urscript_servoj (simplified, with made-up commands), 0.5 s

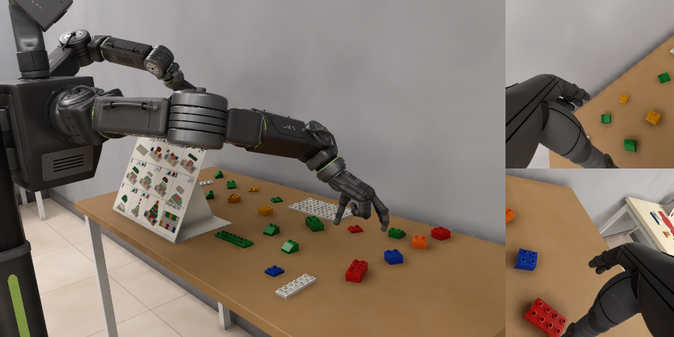R joints 108 85 -126 92 51 -66 89, 456 -595 121, 0 0 -100, 38 -92 0, 81, tips 13 -11 103, 20 89 104, 5 90 105, -8 34 56, -18 33 50. L joints 124 31 -114 110 78 -67 81, 531 76 300, 0 0 -100, -100 0 0, 81, tips 13 10 103, 18 -89 104, 3 -90 105, -11 -90 102, -24 -88 86. Torso joints 689. Base. Camera -329 -1171 506, 63 73 -25, 74 -67 -8
right: servoj([1.8896, 1.4750, -2.2032, 1.6104, 0.8973, -1.1557, 1.5614])
right: rq_move(0)
right: set_thumb([0.013, -0.011, 0.103])
right: set_index([0.020, 0.089, 0.104])
right: set_middle([0.005, 0.090, 0.105])
right: set_ring([-0.008, 0.034, 0.056])
right: set_little([-0.018, 0.033, 0.050])
left: servoj([2.1602, 0.5498, -1.9912, 1.9170, 1.3600, -1.1688, 1.4211])
left: rq_move(0)
left: set_thumb([0.013, 0.010, 0.103])
left: set_index([0.018, -0.089, 0.104])
left: set_middle([0.003, -0.090, 0.105])
left: set_ring([-0.011, -0.090, 0.102])
left: set_little([-0.024, -0.088, 0.086])
set_torso([0.689])
set_base([0.000, 0.000, 0.0000])

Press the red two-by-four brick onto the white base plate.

right: servoj([1.7609, 1.4314, -2.2121, 1.5843, 0.8607, -1.0722, 1.6835])
right: rq_move(33)
right: set_thumb([0.013, -0.001, 0.104])
right: set_index([0.020, 0.077, 0.105])
right: set_middle([0.005, 0.081, 0.105])
right: set_ring([-0.009, 0.034, 0.056])
right: set_little([-0.017, 0.033, 0.050])
left: servoj([2.1592, 0.5499, -1.9903, 1.9169, 1.3594, -1.1695, 1.4211])
